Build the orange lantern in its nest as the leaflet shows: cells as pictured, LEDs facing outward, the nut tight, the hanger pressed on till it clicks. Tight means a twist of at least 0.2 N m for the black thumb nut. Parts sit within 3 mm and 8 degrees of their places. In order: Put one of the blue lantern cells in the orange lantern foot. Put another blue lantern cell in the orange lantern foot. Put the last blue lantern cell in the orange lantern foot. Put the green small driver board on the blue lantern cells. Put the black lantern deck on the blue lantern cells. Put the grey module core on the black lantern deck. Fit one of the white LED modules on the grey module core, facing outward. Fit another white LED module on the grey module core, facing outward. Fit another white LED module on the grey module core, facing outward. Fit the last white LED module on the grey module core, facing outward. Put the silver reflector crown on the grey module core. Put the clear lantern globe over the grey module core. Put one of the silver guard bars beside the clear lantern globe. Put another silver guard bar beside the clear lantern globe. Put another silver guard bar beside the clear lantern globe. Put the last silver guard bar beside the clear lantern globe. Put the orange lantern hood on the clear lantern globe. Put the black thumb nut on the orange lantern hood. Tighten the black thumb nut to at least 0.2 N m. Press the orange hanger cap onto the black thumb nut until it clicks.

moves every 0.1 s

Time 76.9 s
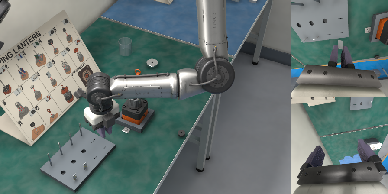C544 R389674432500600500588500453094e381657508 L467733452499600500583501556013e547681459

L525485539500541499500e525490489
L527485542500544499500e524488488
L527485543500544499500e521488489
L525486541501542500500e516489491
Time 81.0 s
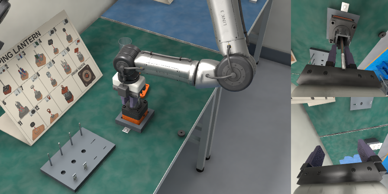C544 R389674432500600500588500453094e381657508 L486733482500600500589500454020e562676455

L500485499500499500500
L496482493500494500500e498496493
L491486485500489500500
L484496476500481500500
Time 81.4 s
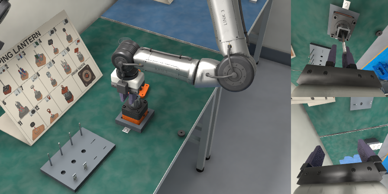C544 R389674432500600500588500453094e381657508 L485728480500600500591500459020e561675453

L480506470500475500508
L477513464500470500500
L474515460500467500500
L473517457500465500500e478507504
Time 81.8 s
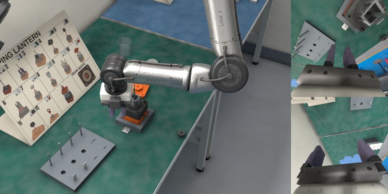C544 R389674432500600500588500453094e381657508 L476731467500600500600500494025e556677455

L472517457500465500500e475507503
L472517456499465501500e472507504
L472517458499465501500e470506505
L474516459499466500500
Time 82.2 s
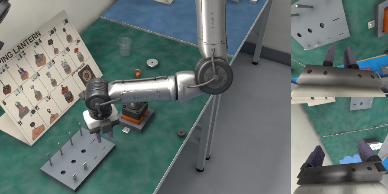C544 R389674432500600500588500453094e381657508 L465738449500600500590500544028e544680456

L475515461499468500500
L478514466499473500500
L482512473500478501500
L489510482499486500500
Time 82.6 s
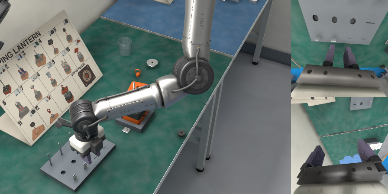C544 R389674432500600500588500453094e381657508 L455745433500600501561499579028e531681457

L495510490499493500500
L498506497499497500500
L499502499
hold
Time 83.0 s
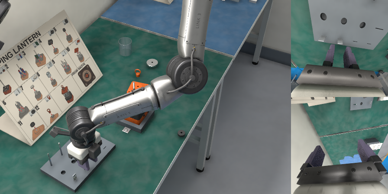C544 R389674432500600500588500453094e381657508 L454747430500600500555500584028e528681458

hold
hold
L500505500
L500511500
L500513501
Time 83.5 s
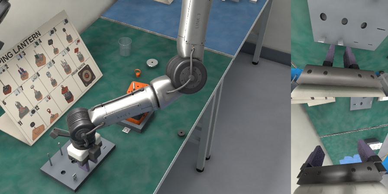C544 R389674432500600500588500453094e381657508 L454750430500600500555500583028e527681458

L500511500
L500506500
hold
hold
